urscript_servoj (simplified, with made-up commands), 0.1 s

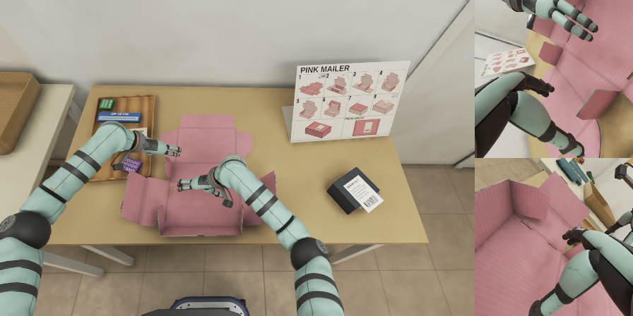R joints 51 21 -38 78 90 -82 -15, 508 1 76, 1 3 -100, 16 99 4, 81, tips 12 -31 89, 18 109 90, 4 110 91. L joints 65 37 -50 60 111 -67 -56, 632 131 123, 34 1 -94, -1 100 0, 81, tips 12 10 103, 18 -88 105, 3 -90 105. Torso joints 282. Base. Camera 178 -86 897, 49 -4 -87, -1 -100 4
right: servoj([0.8825, 0.3585, -0.6637, 1.3602, 1.5764, -1.4239, -0.2555])
right: rq_move(0)
right: set_thumb([0.012, -0.031, 0.089])
right: set_index([0.018, 0.109, 0.090])
right: set_middle([0.004, 0.110, 0.091])
left: servoj([1.1365, 0.6493, -0.8766, 1.0521, 1.9456, -1.1612, -0.9812])
left: rq_move(0)
left: set_thumb([0.012, 0.010, 0.103])
left: set_index([0.018, -0.088, 0.105])
left: set_middle([0.003, -0.090, 0.105])
set_torso([0.282])
set_base([0.000, 0.000, 0.0000])

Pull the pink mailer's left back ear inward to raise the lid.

right: servoj([0.8391, 0.3502, -0.6752, 1.3626, 1.5405, -1.3877, -0.2856])
right: set_thumb([0.012, -0.021, 0.097])
right: set_index([0.018, 0.096, 0.100])
right: set_middle([0.004, 0.099, 0.100])
left: servoj([1.1311, 0.6383, -0.8764, 1.0391, 1.9399, -1.1536, -0.9933])
left: rq_move(53)
left: set_thumb([0.013, -0.004, 0.104])
left: set_index([0.018, -0.077, 0.105])
left: set_middle([0.003, -0.079, 0.105])
set_base([0.000, 0.000, -0.0001])
